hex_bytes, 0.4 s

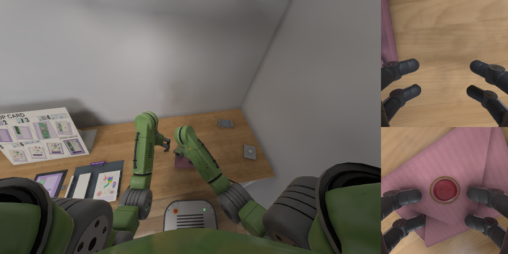R -22 720 284, 0 100 0, 87 0 -49, 51, tips 19 -33 132, 18 34 135, -18 33 131, -18 -32 132. L -182 676 322, 0 100 0, -100 0 0, 60, tips 19 38 138, 18 -38 138, -18 -39 138, -18 38 139. Base. Head -2 55. Camera 745, 0 82 57, 100 0 0

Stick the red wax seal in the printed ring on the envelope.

80C80770F8008008008D180080080080082580680080080080080080080080080080080080085D800800800800800800800800800800800800800800800800800
